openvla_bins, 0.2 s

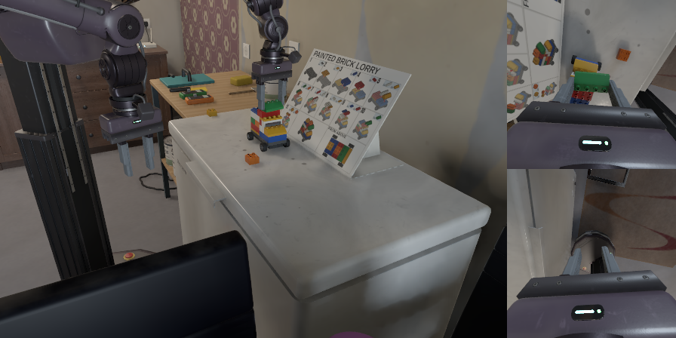R -242 -6 774, 0 89 46, -75 30 -59, 38. L 53 -194 1076, 0 89 46, -82 26 -51, 62. Base. Camera 475, 0 -89 -46

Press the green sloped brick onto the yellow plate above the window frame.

128 128 128 128 128 128 89 133 127 143 127 150 139 120 128 128 128
